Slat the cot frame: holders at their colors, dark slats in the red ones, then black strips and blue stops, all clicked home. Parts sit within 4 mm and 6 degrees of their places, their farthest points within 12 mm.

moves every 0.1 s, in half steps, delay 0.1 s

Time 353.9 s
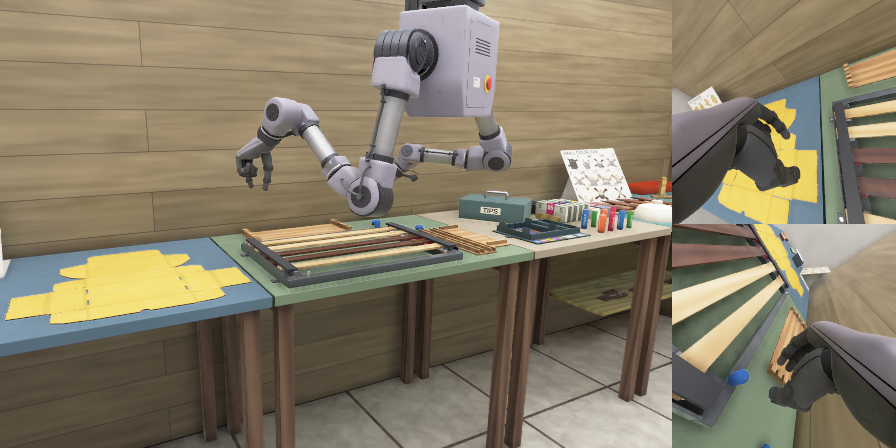C513 R537587722478594526411491456032t515523624i523571625m505570625r489540566l473537559e639537683 L446550596500600500585500447026t515482624i523425625m505457574r489460566l473462559e522551551

B494502476
B489504458
B486506444
B485507439
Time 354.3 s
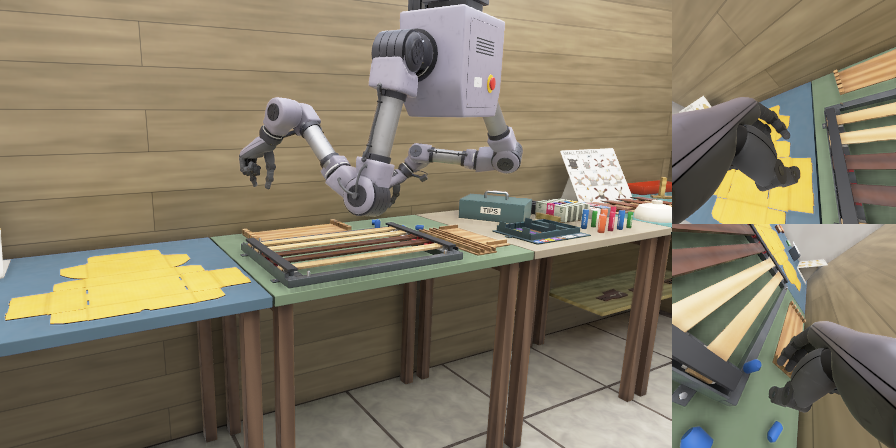C513 R546587722480594528408491462032t515523624i523571625m505570625r489540566l473537559e645537677 L447550602500600500581500442026t515482624i523425625m505457574r489460566l473462559e520551553

B485507441
B488505450
B492503466
B496501485
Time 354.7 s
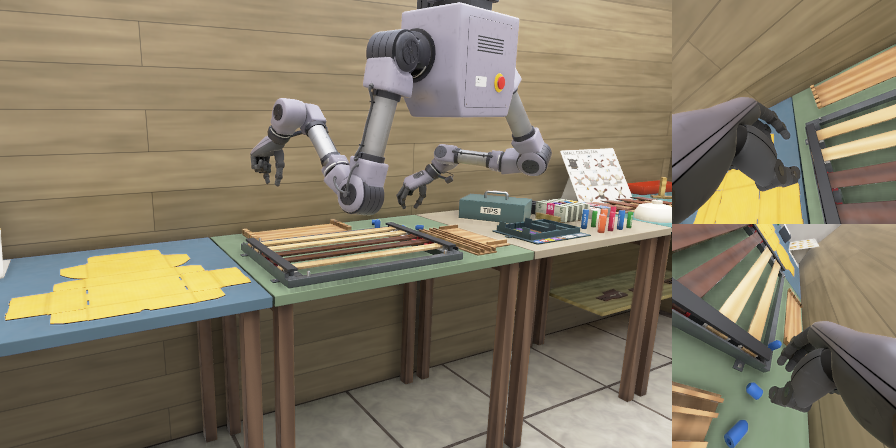C513 R573587720485594531403491479032t515523624i523571625m505570625r489540566l473537559e661537659 L454551620500600500569500428026t515482624i523425625m505457574r489460566l473462559e516551557

hold
hold
hold
hold
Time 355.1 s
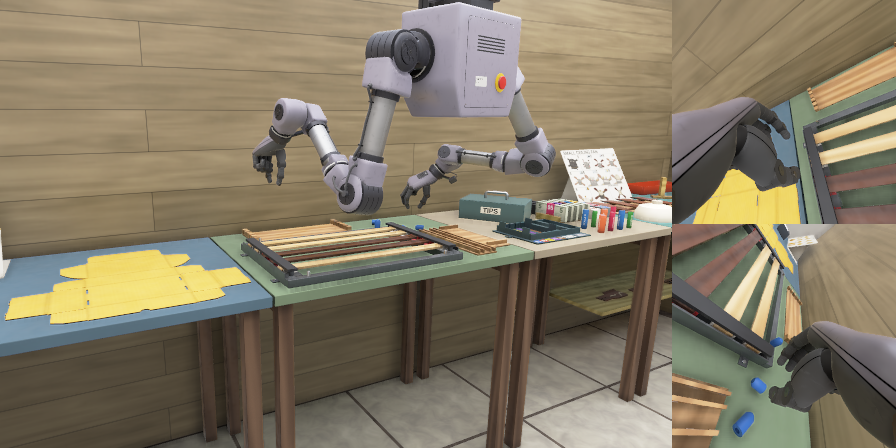C513 R575587719486594531402491481032t515523624i523571625m505570625r489540566l473537559e663537656 L454550621500600500568500427026t515482624i523425625m505457574r489460566l473462559e516551558

hold
R496508502506500504500
R494516504512502507500
R490520505521504513500
R484522507529504518500
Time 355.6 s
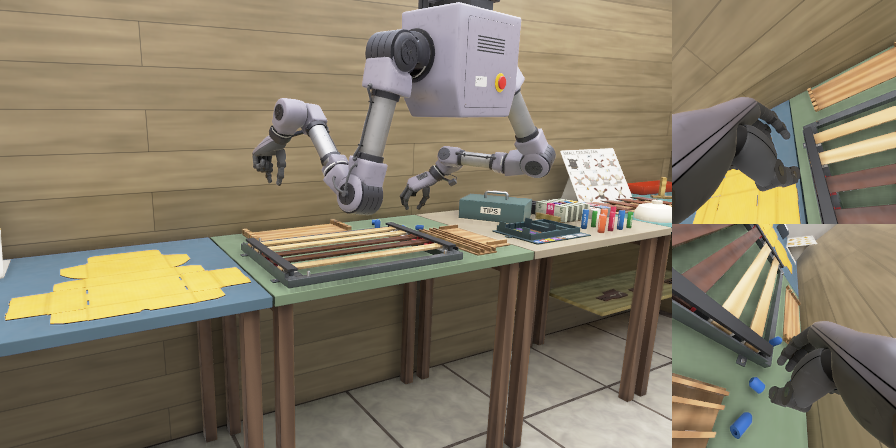C513 R574589720483592535402490481032t515523624i523571625m505570625r489540566l473537559e662538654 L454550621500600500568500427026t515482624i523425625m505457574r489460566l473462559e516551558

R484540509531504518500
R484556509529504518500
R488558505521504513500
R494548504512502507500
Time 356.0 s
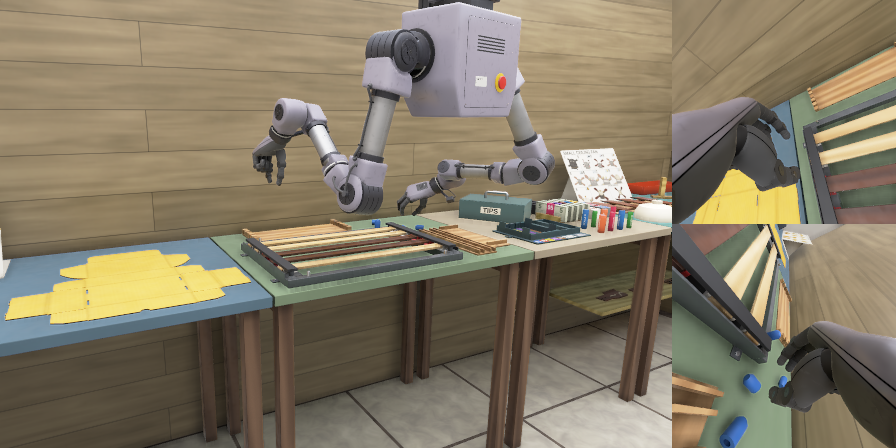C513 R570596723474580554404481481032t515523624i523571625m505570625r489540566l473537559e657543644 L454550621500600500568500427026t515482624i523425625m505457574r489460566l473462559e516551558

R498528502506500502500
hold
hold
R500500500
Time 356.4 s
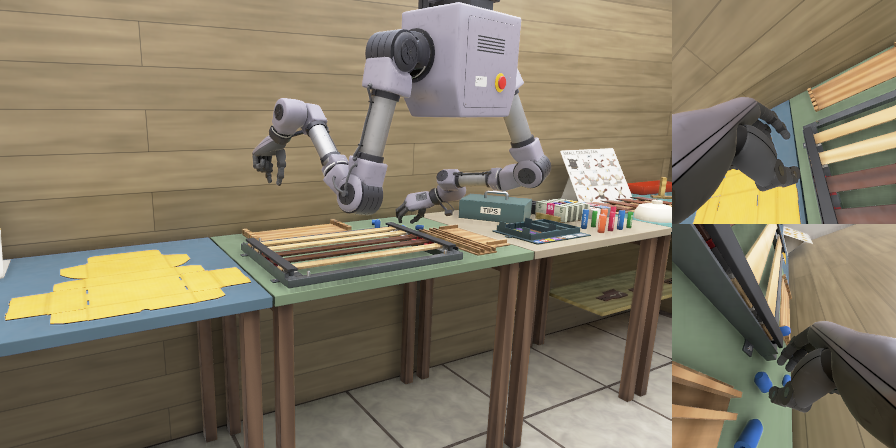C513 R569603723472576559404479480032t515523624i523571625m505570625r489540566l473537559e654545642 L454550621500600500568500427026t515482624i523425625m505457574r489460566l473462559e516551558

hold
hold
R498500500
hold
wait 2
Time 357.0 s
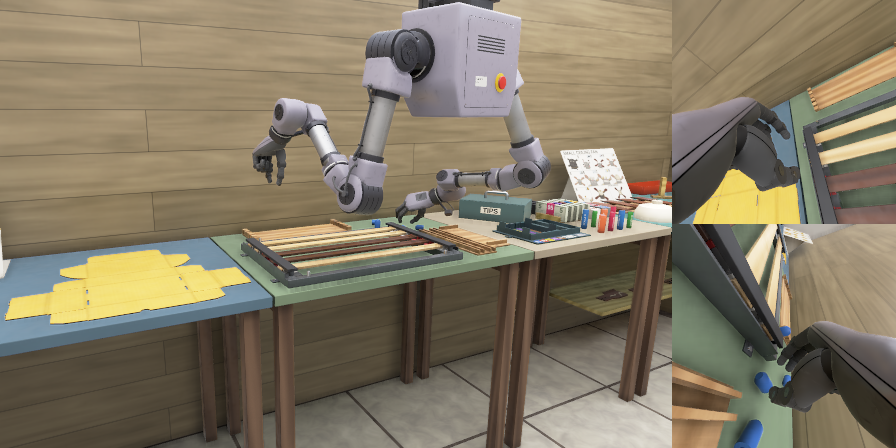C513 R569603723472576558404480480032t515523624i523571625m505570625r489540566l473537559e653545642 L454550621500600500568500427026t515482624i523425625m505457574r489460566l473462559e516551558

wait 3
R500510502
R498520506500498500500
R495530510500496502500
R493536514500496502500
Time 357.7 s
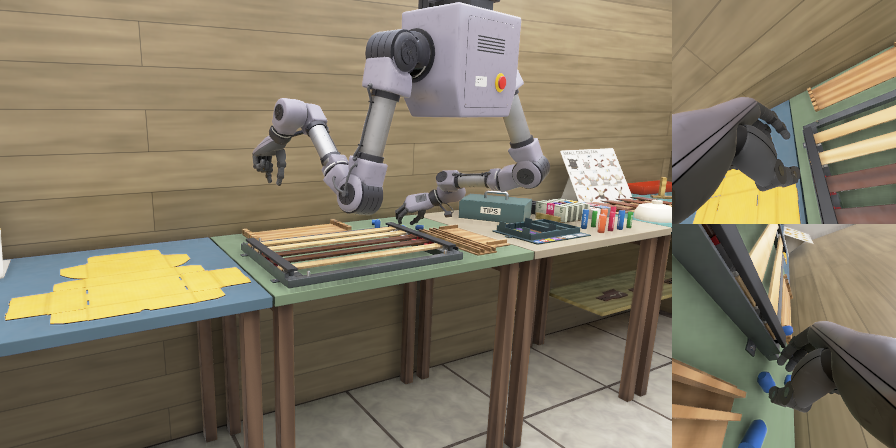C513 R569605724471576558404479480032t515523624i523571625m505570625r489540566l473537559e652545642 L454550621500600500568500427026t515482624i523425625m505457574r489460566l473462559e516551558

R495530510
R496520506
R500512502
R500506500
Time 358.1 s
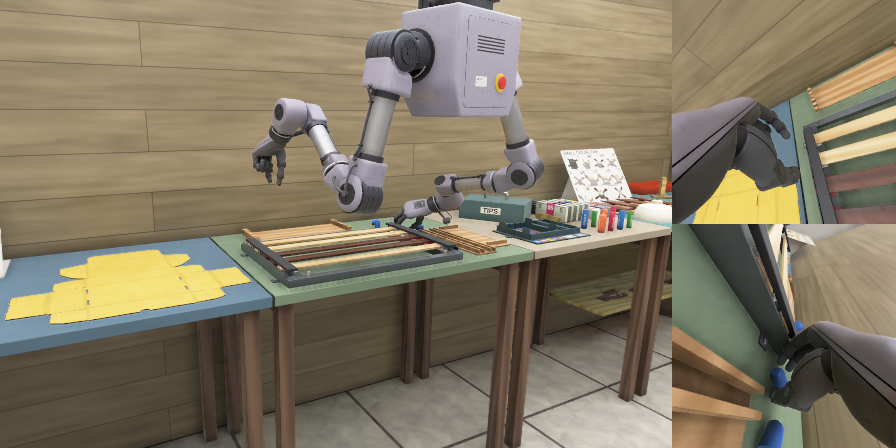C513 R567611726470576558405479478032t515524624i523571625m505570625r489540566l473537559e649546645 L454550621500600500568500427026t515482624i523425625m505457574r489460566l473462559e516551558

Rt501498501
Rt502497501
Rt502499501i500499500m500498500
Rt502503500i500495500m500495500
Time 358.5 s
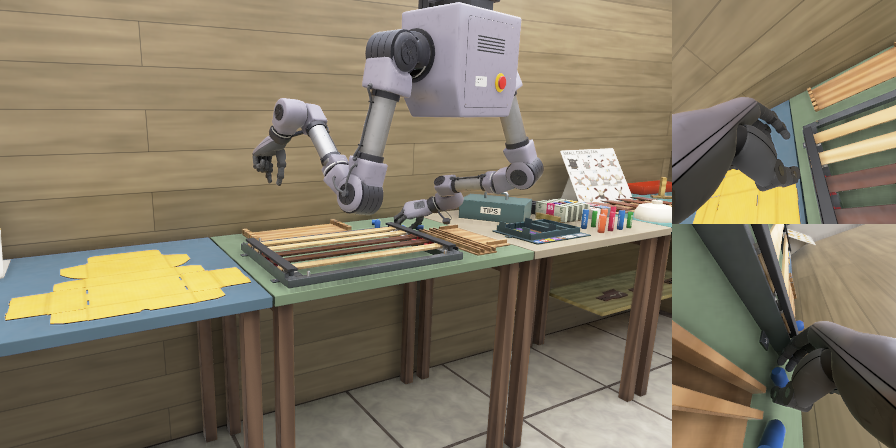C513 R567611726470576558405479478031t513525624i523571625m505570625r489540566l473537559e649546645 L454551621500600500568500427026t515482624i523425625m505457574r489460566l473462559e516551558

R500502500t502504500
R500496500t502504500i500495500m500495500
R500490500t502504500i500495500m500495500
R500480500t501503500i500495500m500495500
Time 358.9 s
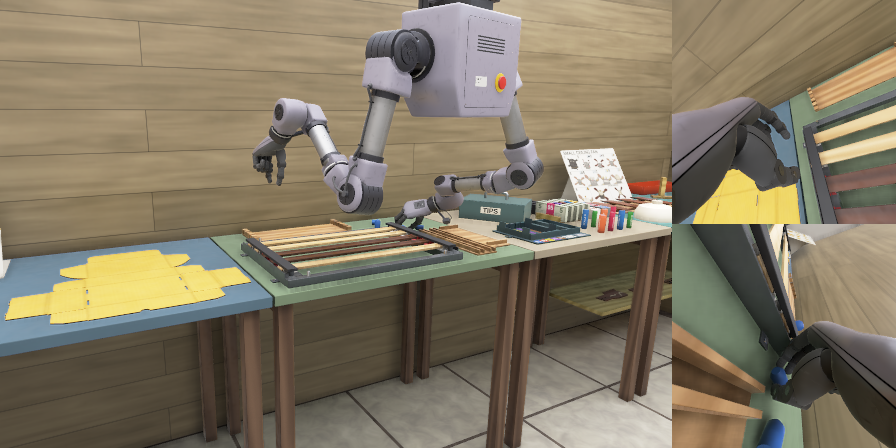C513 R567610726470576558405479478022t515528624i522565625m505564625r489540566l473537559e649546645 L454550621500600500568500427026t515482624i523425625m505457574r489460566l473462559e516551558

R500472500t500503500i500495500m500495500
R500474500t500499500i500499500m500495500
R500484500m500495500
R500492500m500495500
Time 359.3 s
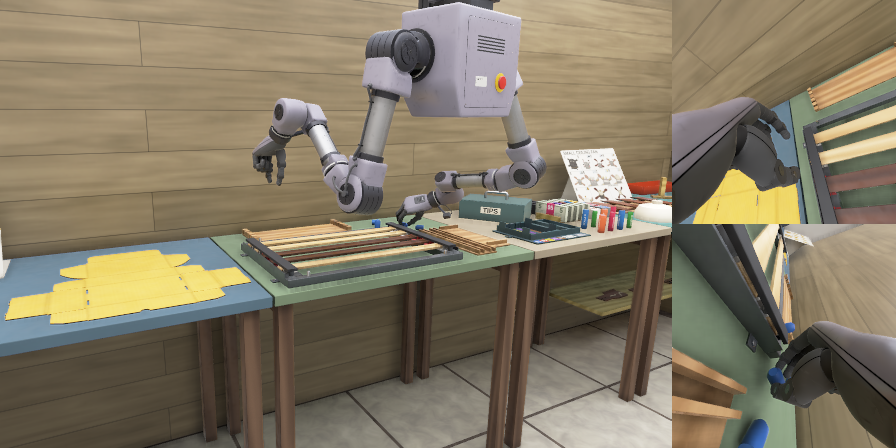C513 R567606726470576558405479478017t515528624i522563626m505558625r489540566l473537559e651545645 L454550621500600501568500427026t515482624i523425625m505457574r489460566l473462559e516551558

Rm500495500
Rm500495500
Rt501512497i499493498m500496497r500500499l500500499
Rt502524492i499487496m500492494r500500497l500500498
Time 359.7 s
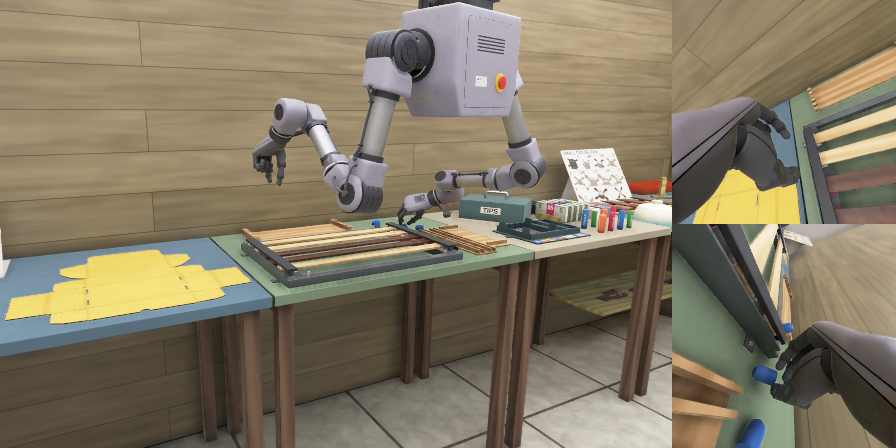C513 R567605726470576558405479478014t515528624i522562625m505552625r489540566l473537559e652545645 L454550621500600500568500427026t515482624i523425625m505457574r489460566l473462559e516551558

Rt500500501i500499500m500499500r500499500l500500501
Rt499495503i500501502r500500501
Rt499495503i500501502m500502503
Rt500503501i500497500
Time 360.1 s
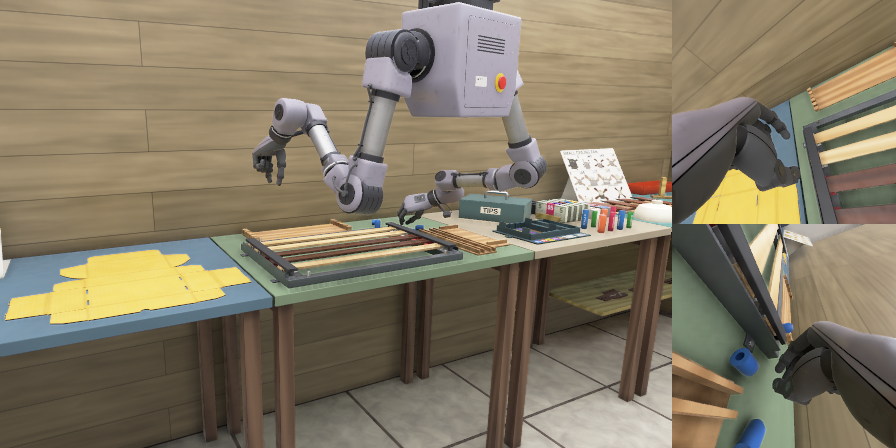C513 R567605726470576558405479478004t515535624i521558625m505550625r489540566l473537560e652545645 L454550621500600500568500427026t515482624i523425625m505457574r489460566l473462559e516551558

Rt500505500i499494499
Rt500505500i500495500
Rt500505500
Rt500503499i500499500m500498499
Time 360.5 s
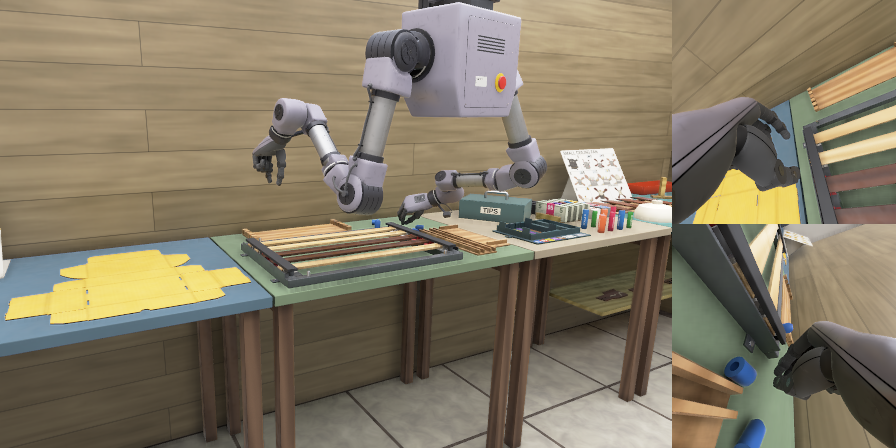C513 R567605726470576558405479478000t515539624i521552625m505551625r489540566l473537560e652545645 L454550621500600500568500427026t515482624i523425625m505457574r489460566l473462559e516551558

Rt502515494i499492497m500493496r500500498l500500498
Rt503526488i499486494m500488493r500500497l500500497
Rt502518493i499490496m500492496r500500497
Rt501508497i500495498m500497499r500500497l500500497
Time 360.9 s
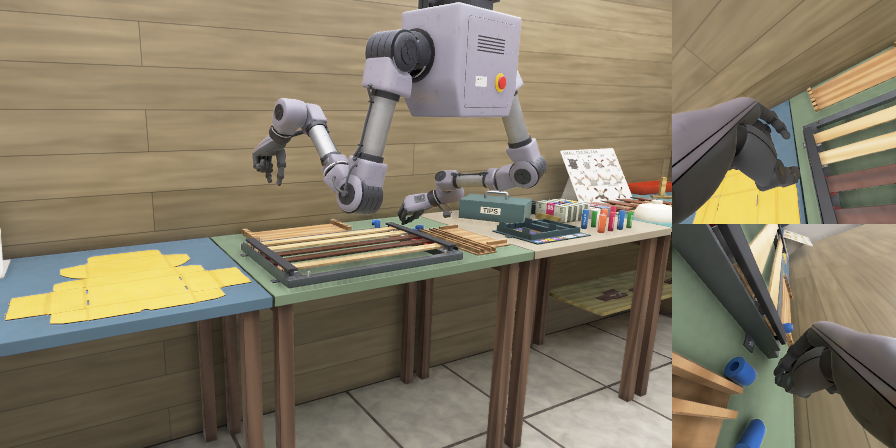C513 R567605726470576558405479478000t515544623i521552625m505548624r489540564l473537558e652545645 L454550621500600500568500427026t515482624i523425625m505457574r489460566l473462559e516551558

Rt500500499i500498500m500501501r500500497
Rt500500499i500499499r500500497l500500498
Ri500498499r500501498l500501498
Rl500501499
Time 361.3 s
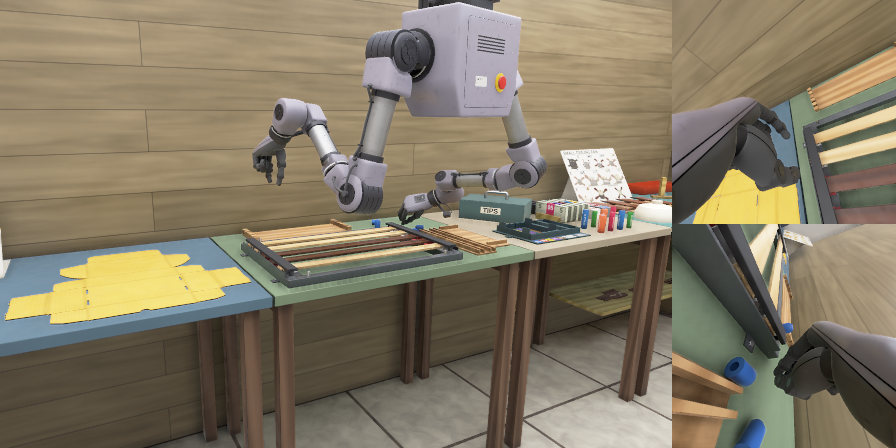C513 R567605726470576558405479478000t515541623i521552626m505549625r489540560l473537555e652545645 L454550621500600500568500427026t515482624i523425625m505457574r489460566l473462559e516551558

Rr500501500
hold
Rt500503500r500500501
hold
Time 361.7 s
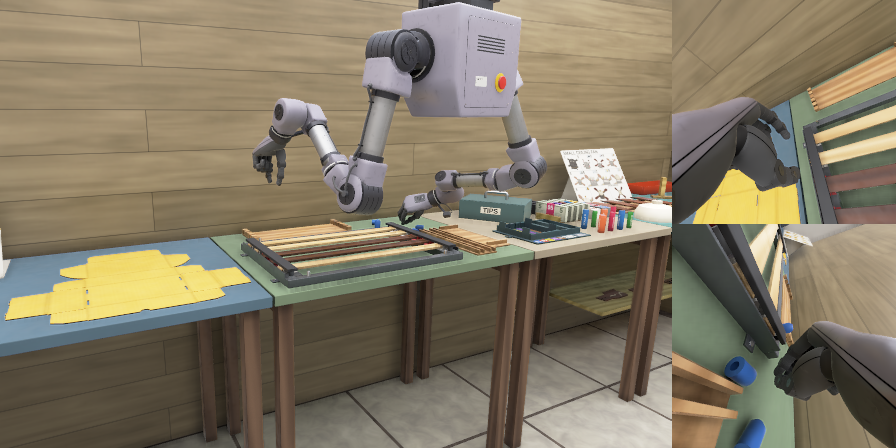C513 R567605726470576558405479478000t515541623i521552625m505549625r488541560l473538554e652545645 L454550621500600500568500427026t515482624i523425625m505457574r489460566l473462559e516551558

hold
Rl500500501
hold
hold
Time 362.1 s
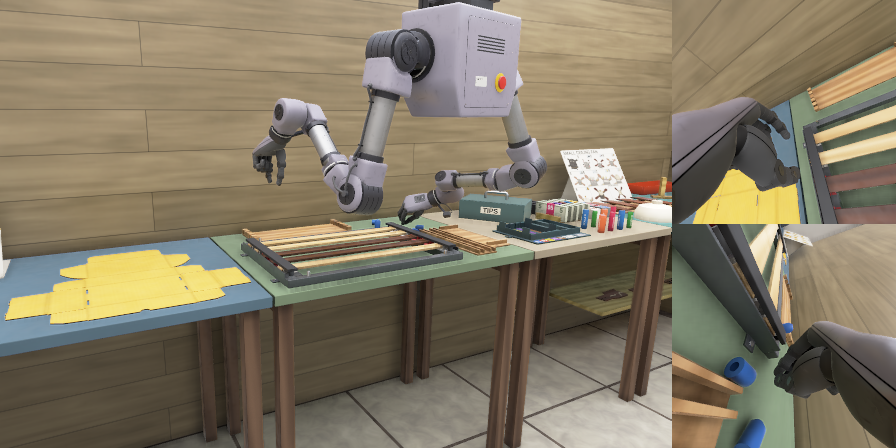C513 R567605726470576558405479478000t515542624i521552626m505549625r488541560l473538555e652545645 L454550621500600500568500427026t515482624i523425625m505457574r489460566l473462559e516551558

Ri500497499m500499499
hold
R500494500
R500482500t500503499
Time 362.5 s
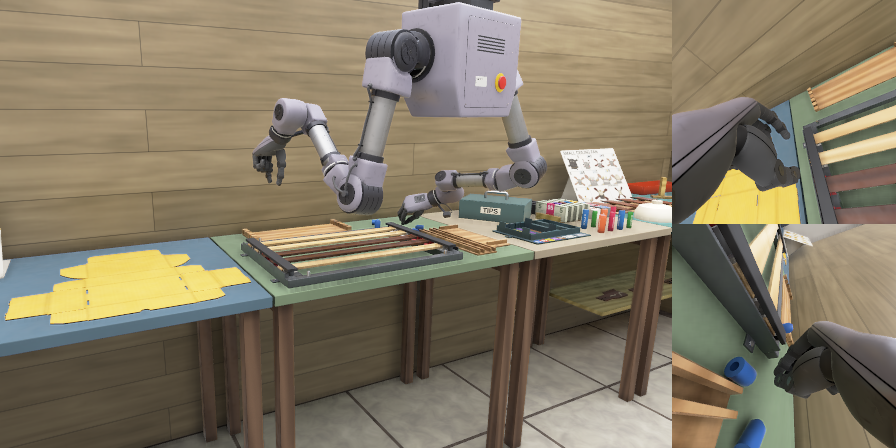C513 R567605726470576558405479478000t515542624i521552626m505549625r488541560l473538555e652545645 L454550621500600500568500427026t515482624i523425625m505457574r489460566l473462559e516551558

R502472498496506500500
R504466496488518501500
R504468492484530505500
R504472492484534505500
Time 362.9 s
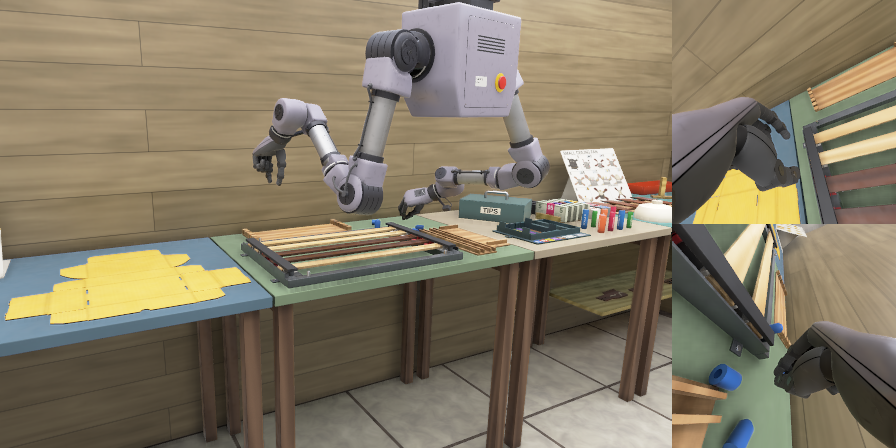C513 R568599725474579556404477487000t515542624i521552626m505549625r488541560l473538555e653545643 L454550621500600501568500427026t515482624i523425625m505457574r489460566l473462559e516551558

R504476492484534505500
R504478494482534505500
R504484494484530505500
R504488496490522503500
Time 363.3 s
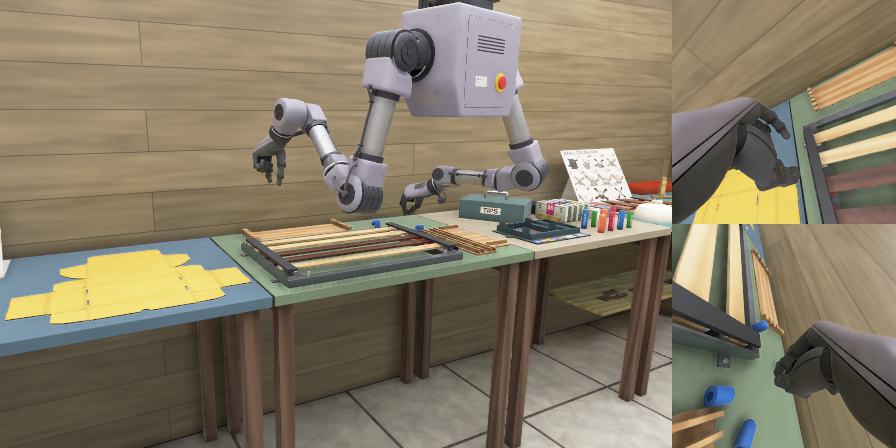C513 R569595724483584551404474512000t515542624i521552626m505549625r488541560l473538555e650546635 L454550621500600500568500427026t515482624i523425625m505457574r489460566l473462559e516551558

R504492498494514502500
hold
R500500500
hold
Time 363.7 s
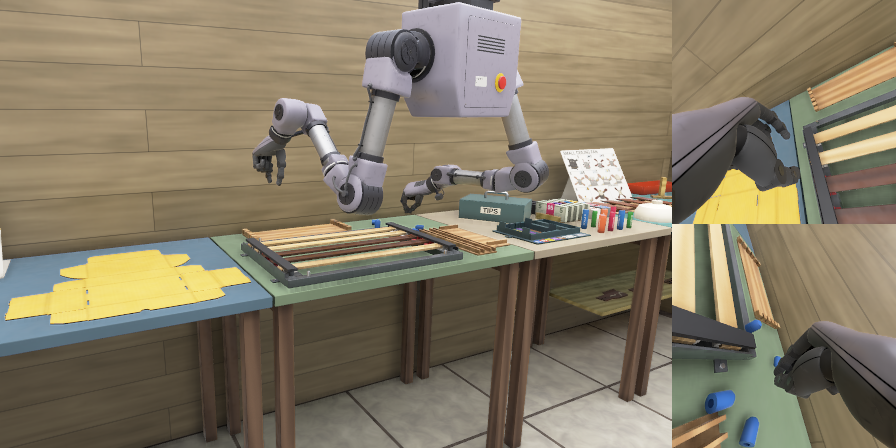C513 R570593723487587548407473524000t515542624i521552626m505549625r488541560l473538555e648547632 L454550621500600500568500427026t515482624i523425625m505457574r489460566l473462559e516551558

hold
Rt500501500i500501500
Rt500490502i501514503m500494492
Rt500473504i503529504m500488475r500499502
Rt498458501i504542500m500492459r500499504l500500502
Rt500457497i504538496m500500463r500499505l500499504
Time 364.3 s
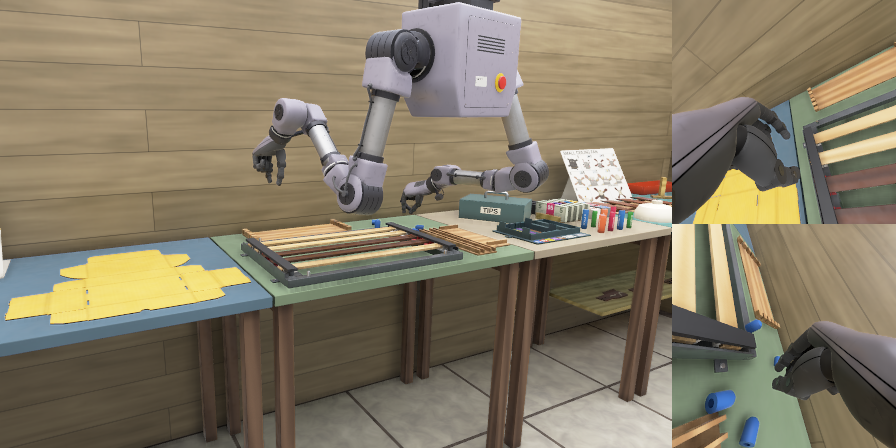C513 R570593723487587548407473524001t515537625i522561628m505545619r488541560l473538555e648547632 L454550621500600500568500427026t515482624i523425625m505457574r489460566l473462559e516551558

Rl500499504
Rt501485497r500500502
Rm500502497
Rm500502497
